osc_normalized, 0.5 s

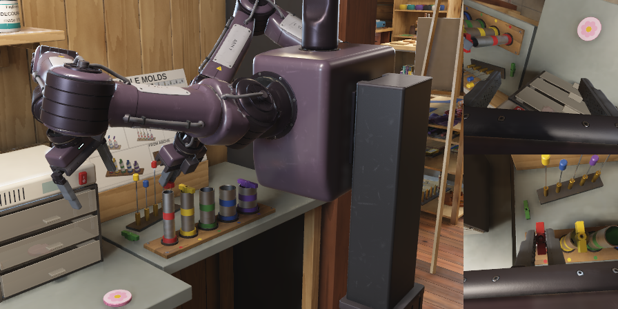R 436 58 182, 60 -6 -80, -10 -100 1, 14. L 424 289 239, 2 -41 -91, -13 90 -41, 110. Base. Camera -532 1008 654, 60 -75 -29, -78 -63 -1

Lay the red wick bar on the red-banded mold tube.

[0.017, -0.007, -0.007, 0.000, 0.000, 0.000, 1.00, 0.000, 0.000, 0.000, 0.000, 0.000, 0.000, -1.00, 0.000, 0.000, 0.000]
